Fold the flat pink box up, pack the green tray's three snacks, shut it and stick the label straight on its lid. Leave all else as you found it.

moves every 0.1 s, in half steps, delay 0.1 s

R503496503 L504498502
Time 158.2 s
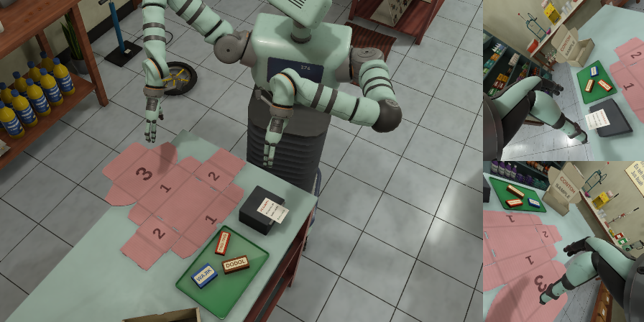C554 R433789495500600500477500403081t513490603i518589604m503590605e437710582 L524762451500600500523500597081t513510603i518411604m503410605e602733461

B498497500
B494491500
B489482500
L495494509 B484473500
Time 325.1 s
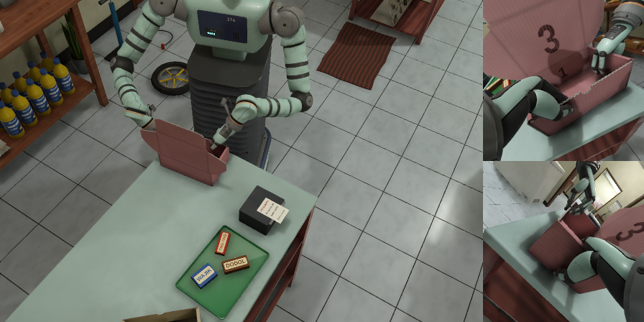C554 R437841513511599494587487453004t513530604i521546603m503547604e385808591 L477830511463591520547500588000t515466604i518457605m506457604e562820559

hold
hold
R500504500504500505500
R502506499507500512500t503525488i496488494m501494496
R500504500503500503500t501509497i498496498m500498499
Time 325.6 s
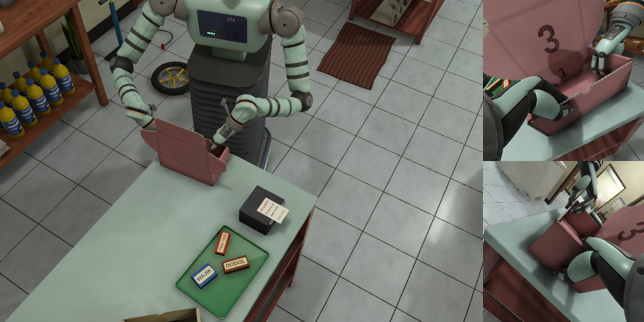C554 R437842513505600497588494452003t513531603i520546603m503548604e385807589 L477830511463591520547500588000t515466604i518457605m506457604e562820559

R497500503498500494500t500499500i501500500m499500500
R491494505497500493500t500498500i502500500m500501500
R487492506t500498500i501501500m500501500
R488502504t500497500i501501500m500501500
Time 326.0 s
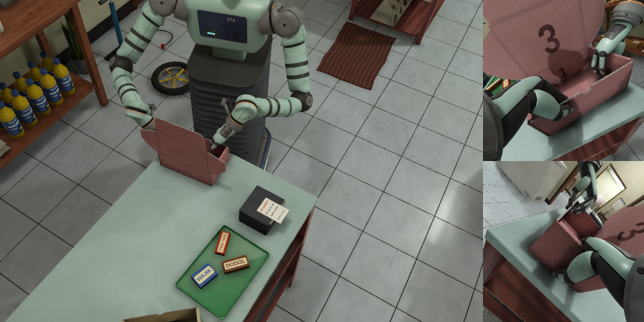C554 R436841514508600496588491453009t513529603i521551605m502552605e384807591 L477830511463591520547500588000t515466604i518457605m506457604e562820559

R493514503t500493500i500504499m500504499
R494518502t500488501i500511500m501510499
R496520501t500484501i498519500m501514499
R496522501t500482501i497522501m501519500
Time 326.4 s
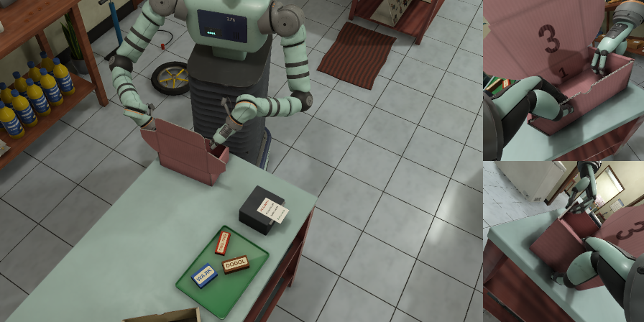C554 R436841514509599495587490453037t513516605i521566605m503564605e384807591 L477830511463591520547500588000t515466604i518457605m506457604e562820559

R496524501t500481500i497520500m501518500
R496528501t500481500i498517500m500518501
R496530501t500482498i499516497m500517500
Rt500483495i499516494m500517497
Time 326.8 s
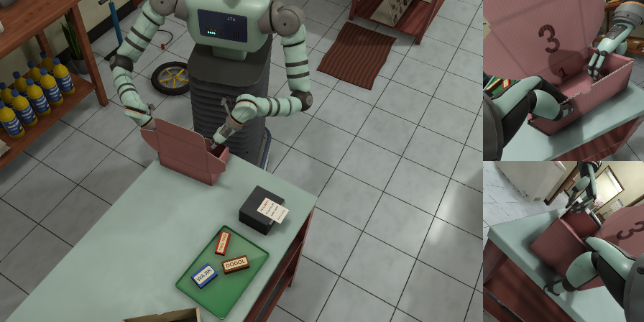C554 R436842514509599495587489453077t513495605i519587605m503584606e384808591 L477830511463591520547500588000t515466604i518457605m506457604e562820559

Rt500487495i499510495m500512496
Rt500492496i500505497
hold
R496524501 Lt502475488i498518491m498509496
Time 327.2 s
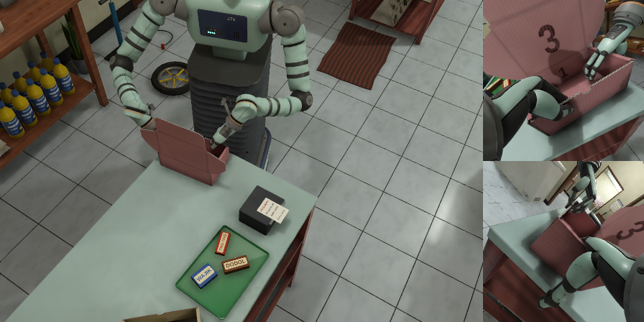C554 R436842514510599495587489453081t513483600i518596600m503596602e384808591 L477830511463591520547500588000t515466604i518457605m506457604e562820559

R494494499 L502514496t500491497i499506498m499503499
R494456499 L503512497t500501500i500499500m501500500
R499426498 L502506499500500497500t499501500i500499500m502499500
R504418502t500502502i500499501m500498502 L501496502t499501500i500498500m501498500
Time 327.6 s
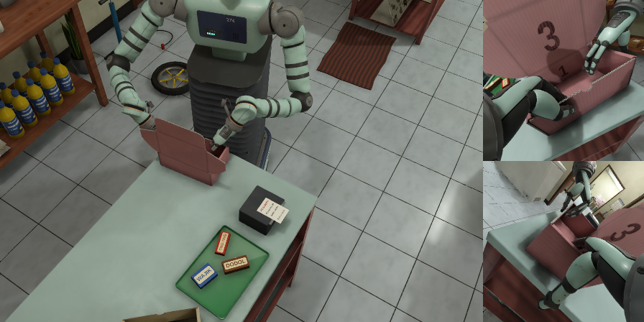C554 R435833513509600496587490452081t513483599i518596600m503596602e381803590 L477832510465591521547499588000t516469604i518456606m505456605e562821559

R511420501t500508504i500494504m500492503e491468476 L502492506t499501500i500497500m501497500
R517428499t500511505i500490505m500488503 L502488506t499505499i500493499m501493499
R513446497t500513503i500487504m500488502 L503470503t498511500i500487499m500488500
R504462499t500511502i500488502m500491501 L500452500t498512500i500486500m499487501
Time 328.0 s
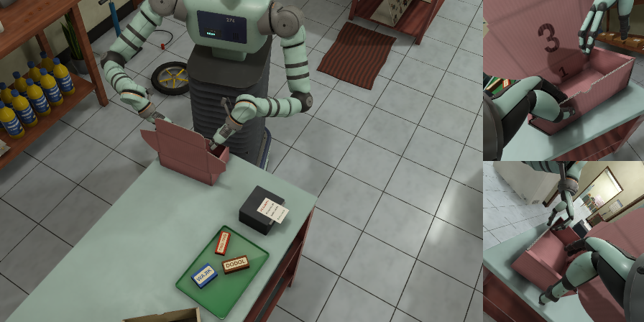C554 R437818513509600495587490453081t513493604i518587605m503585605e379797585 L478829511465591520547499588012t515473604i518449605m506449604e562820558

R501480502i500491500m500489500 L500444500m499490501
Rt499502500i500490500m500488500 L501444502m498495500e490482472
Rt500502500i500488500m500488500 L500450503m498498500
R501498502t500507499i500494500m500495500 L500462503
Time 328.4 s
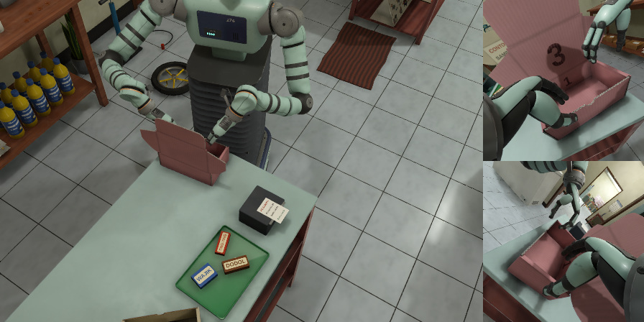C554 R437816513509600496587490453060t513499605i518573605m503572605e378795584 L477817511465591520547499588030t513482604i518439605m504440605e561816552

Rt500511500i500495500m500496500 L501480502
Rt500504500i500499500m500499500
Rt500507500i499491499m500495499 L501498502
Rt500501500i500499500m500499500
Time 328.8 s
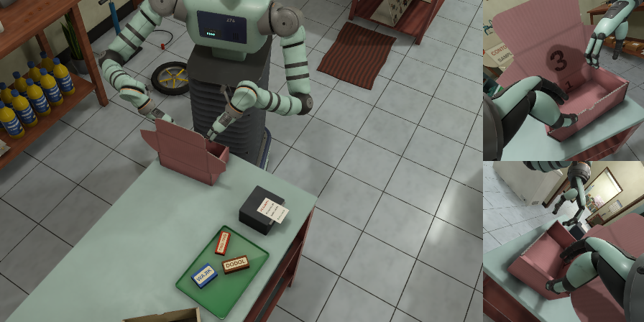C554 R437816513509600496587490453047t513507605i518567605m503568605e378795584 L477815511465591520547499588030t513482604i518439605m503439605e560814550

Rt500504500i500498500m500499500
Ri500503501m500501501
hold
Ri500501500
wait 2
R503474503 L501474502
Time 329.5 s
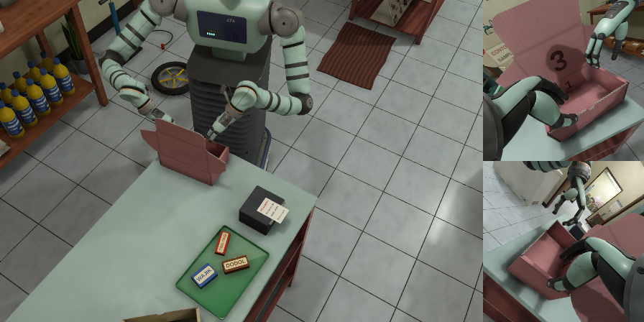C554 R437816513509599496587490453043t513511605i518567605m503567606e378795584 L477815511465591520547499588030t513482604i518439605m503439605e560815550

R503448503 L501450502
R500442503 L501440502
R500446503 L501444502
R501466502 L501466502
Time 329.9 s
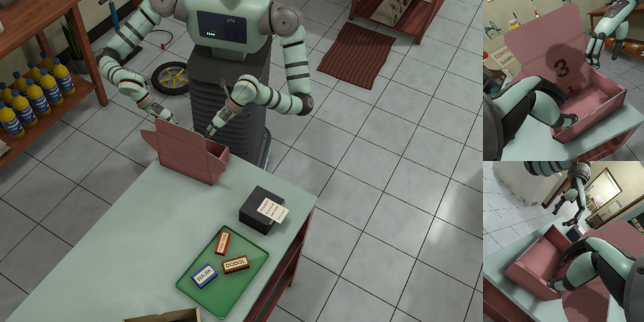C554 R437806513509600496587490453043t513511605i518567605m503567606e376788581 L477805511465591520547499588030t513482604i518439605m503439605e560808543

hold
R501496502
hold
hold
B500504494
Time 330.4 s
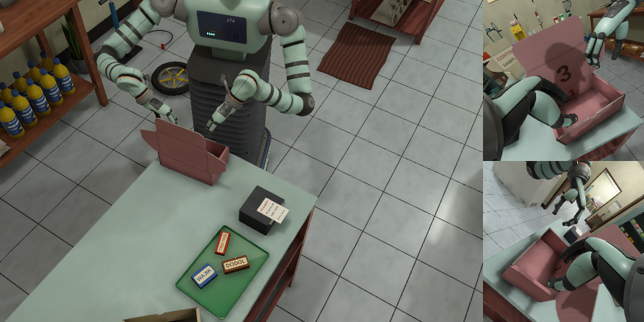C554 R437803513509600496587490453043t513511605i518567605m503567606e375787581 L477802511465591520547499588030t513482604i518439605m503439605e560807542

B499512484
L504496502 B499522474
B499530464
B498537454
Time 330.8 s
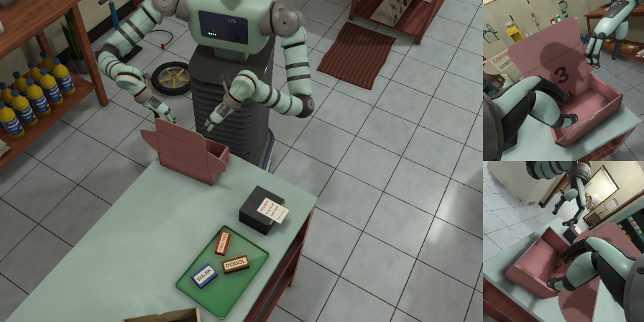C554 R437804516509599495584490446043t513511605i518567605m503567606e381787588 L477802511466591523554499584030t513482604i518439605m503439605e562807535

B498544445
B499550438
B500554432
B500558428
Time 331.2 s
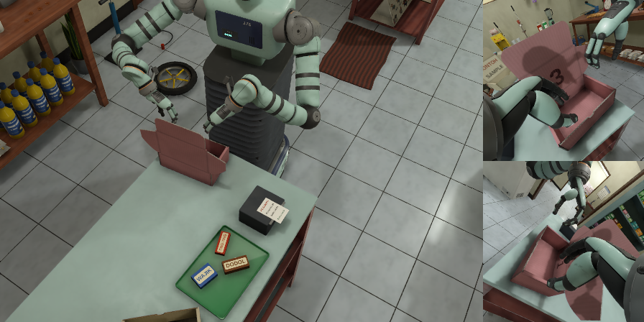C554 R438803522508599493574490433043t513511605i518567605m503567606e397788604 L477802510470591528567499574030t513482604i518439605m503439605e565807518

B499561425
B499561424
B500561423
B500559425
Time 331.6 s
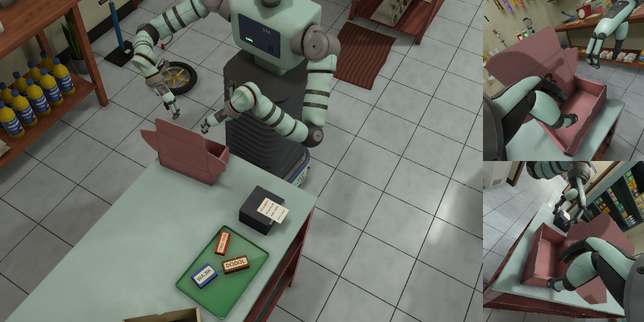C554 R441803529506599492556490418043t513511605i518567605m503567606e420788620 L476802509478591534582499557030t513482604i518439605m503439605e563807497

B499557429
B499553434
B499548440
B499541449
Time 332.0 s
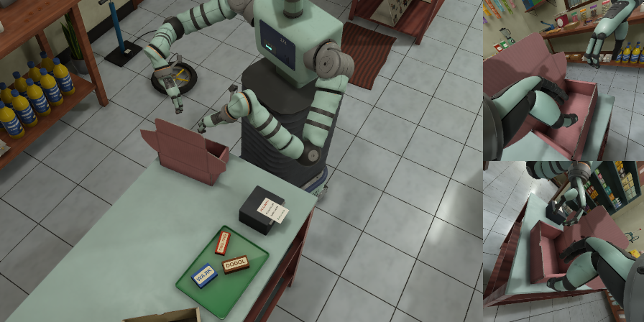C554 R446803536504600491535490407043t513511605i518567605m503567606e443788628 L475802508486591539593499536030t513482604i518439605m503439605e558807478

B499535457
B499527467
B499518477
R499498506 B499509488
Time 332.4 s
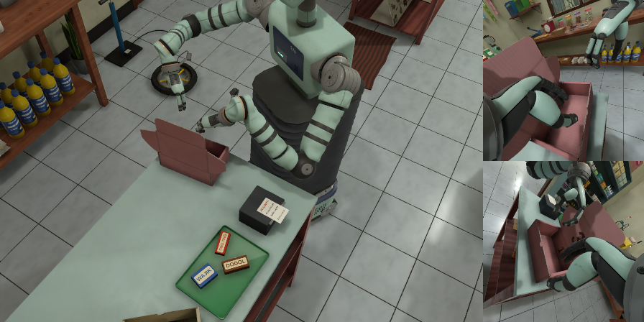C554 R448803538503600491526490404043t513511605i518567605m503567606e456788631 L474802508490591540596499526030t513482604i518439605m503439605e553807469

B498504494
B494505490
B488510480
B481516469
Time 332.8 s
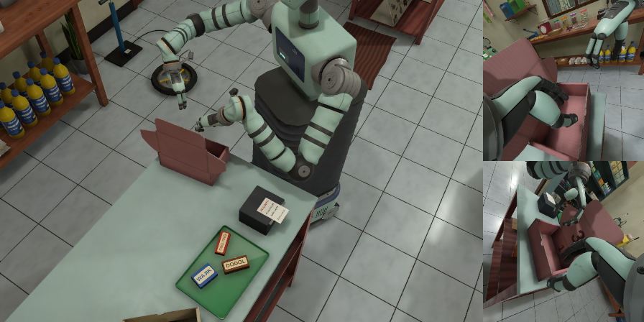C554 R449804542503599490522490403043t513511605i518567605m503567606e462788634 L474802510492591540597498523030t513482604i518439605m503439605e553807469

B475522458
B470527449
B466531441
B462535435
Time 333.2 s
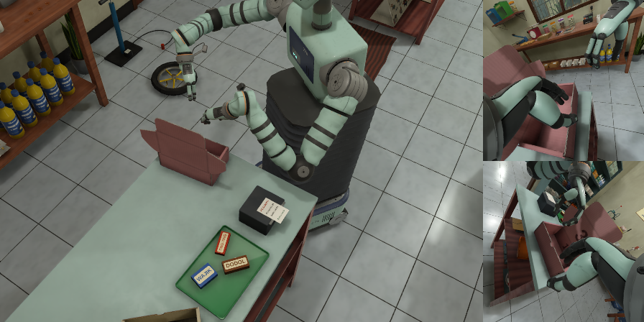C554 R462803554501599490509490401043t513511605i518567605m503567606e488788645 L482802520497591541600499509030t513482604i518439605m503439605e554807468

B459538429
B457540426
B456542424
B456542423
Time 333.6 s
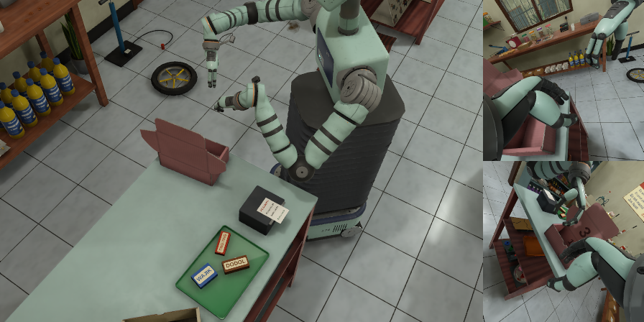C554 R483804572499599490487490401043t513511605i518567605m503567606e531788654 L495802534506591540599499487030t513482604i518439605m503439605e554807467

B457541425
B459539428
B461536432
B464533438
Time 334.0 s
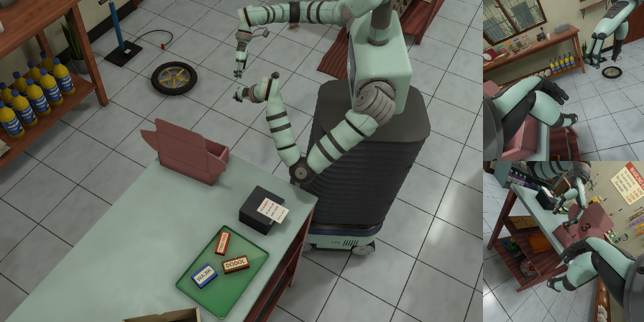C554 R509803583497599490464490407043t513511605i518567605m503567606e573788653 L512802544515591538593499465030t513482604i518439605m503439605e554807466

B468529446
B473524454
B479519463
B485514474
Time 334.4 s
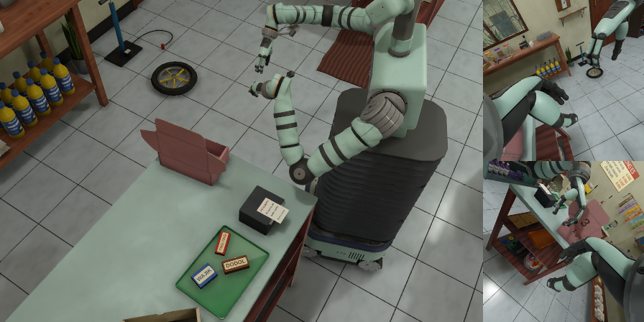C554 R529803588495600491450490414043t513511605i518567605m503567606e600788647 L525802548521591535587499450030t513482604i518439605m503439605e554807465

B491508485
hold
hold
L499452493496496501500t500501500i500499500m500498500 B500500500
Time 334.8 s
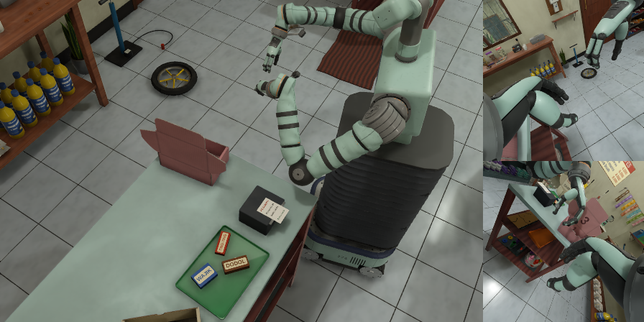C554 R533804589495600491447490416043t513511605i518567605m503567606e605788646 L528802549523591534585499447030t513482604i518439605m503439605e554807465

L498406481493494503500t500507500i500493500m500493500
L498390476491494505500t500512500i500488500m500488500
L500390474490492503500i500490500e444392494
L495394471490492503500e456392490
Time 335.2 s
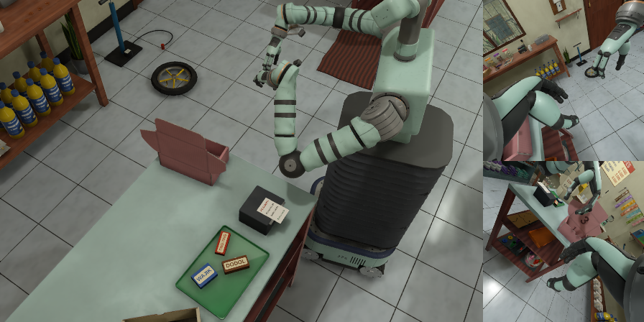C554 R533804589495600491447490416043t513511605i518567605m503567606e606788646 L527784545519594530587498451046t513490604i518431606m503431605e541786463

L489400465490494503500m500498500e468394477
L485416443491494502500e487414462
L478436422491494502500e504442445
L476460406494496502500e517470435
